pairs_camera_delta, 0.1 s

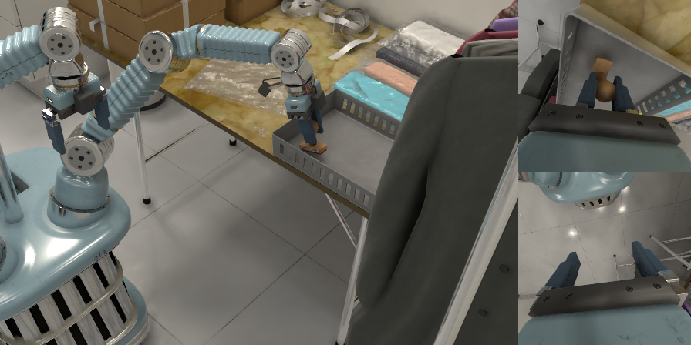R -349 -76 1234, -3 73 68, 67 -49 56, 94. L 128 -92 1473, 27 76 59, 45 -64 62, 29. Camera 1738, 3 -73 -68

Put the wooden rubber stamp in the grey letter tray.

R: position x=+0 y=+0 z=+0 rotation rx=+0.0 ry=+0.0 rz=-0.1 | L: position x=-1 y=+10 z=+9 rotation rx=-0.1 ry=+0.0 rz=+0.0 grip=-28
